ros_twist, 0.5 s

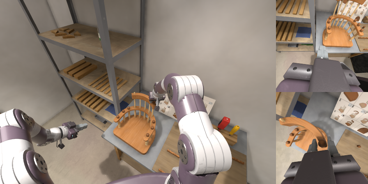R 565 -252 1143, 42 -6 -90, -13 -99 0, 37. L 512 221 1073, 50 -65 -57, -81 -59 -3, 0. Base. Camera 24 -17 1773, 71 -16 -69, -22 -98 0

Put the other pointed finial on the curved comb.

right_twist: {linear: {x: -0.006, y: -0.003, z: 0.058}, angular: {x: 0.00, y: 0.00, z: -0.01}}
right_gripper: {position: 0.037}
left_twist: {linear: {x: 0.000, y: 0.000, z: 0.000}, angular: {x: 0.00, y: 0.00, z: 0.00}}
left_gripper: {position: 0.000}
cmd_vel: {linear: {x: 0.000, y: 0.000}, angular: {z: 0.000}}
